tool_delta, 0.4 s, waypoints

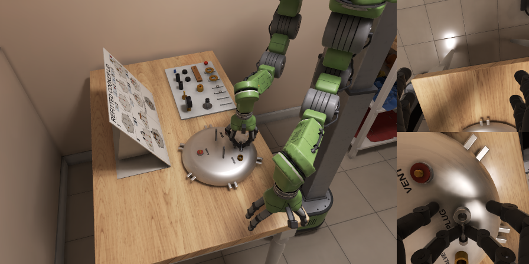R 142 895 813, 0 100 3, 100 0 -6, 59, tips 18 -37 147, 18 37 146, -18 8 147, -18 -8 146. L 195 792 419, 0 100 1, -100 0 -7, 126, tips 18 74 147, 18 -74 147, -18 -74 147, -18 74 147. Base. Camera 1730, -2 72 70, 100 3 0

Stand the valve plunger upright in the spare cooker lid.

R497498470500500491501i500500500m500484492r500516492 L500500500 B500500500
